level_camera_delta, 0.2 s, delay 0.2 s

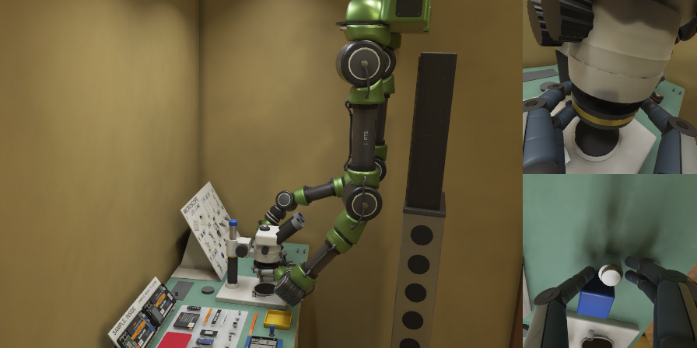R 43 771 1813, 0 100 0, 98 0 20, 42, tips 0 -30 146, 12 29 146, -12 29 147. L 43 708 1573, -53 16 83, 83 -10 55, 71, tips 0 45 145, 12 -53 147, -12 -32 146. Base. Camera 1591, 1 23 97, 100 -3 0

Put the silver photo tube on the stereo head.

R500500500500500500486t500508500i500494500m500491500 L500500500500500500485t500487499i500524499m500502500 B500500500
